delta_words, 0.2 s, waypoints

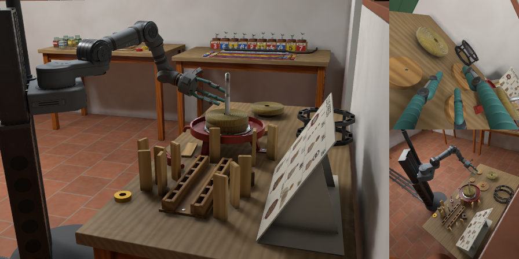R 109 460 1786, 85 30 -42, 28 -95 -12, 57. Base. Camera 556, -1 32 95, 100 2 0

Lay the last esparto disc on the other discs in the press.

R right 19 down 11 away 50 tipaway 1 ccw 7 tipleft 1
